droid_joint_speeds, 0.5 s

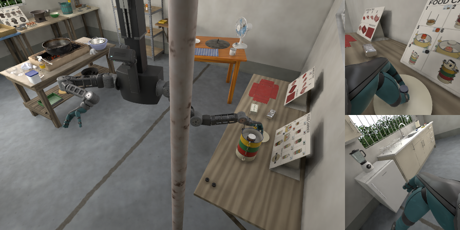R joints 98 69 -90 140 -141 103 -11, 504 -286 297, 81 17 -55, 13 -98 -12, 96, tips 15 -12 123, 21 106 124, 4 106 125, -13 107 122. L joints 3 37 100 66 -10 -47 50, -5 987 29, 37 50 -78, 74 -67 -7, 7, tips 15 -31 124, 15 -63 125, 6 -44 68, -10 -40 60. Torso joints 253. Base. Camera 1248 593 1219, -72 -19 -66, -25 97 -1

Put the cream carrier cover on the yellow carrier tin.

[0.00, 0.00, 0.00, 0.00, -0.01, 0.00, 0.00, 0.00, 0.000, 0.000, 0.000, 0.000, 0.000, 0.000, 0.000, 0.000, 0.000, 0.000, 0.000, 0.000, -0.02, 0.07, -0.05, 0.24, 0.08, -0.32, -0.06, 1.00, 0.000, 0.000, 0.000, 0.000, 0.000, 0.000, 0.000, 0.000, -0.008, 0.000, -0.002, -0.004, 0.002, 0.000, 0.000, 0.000]
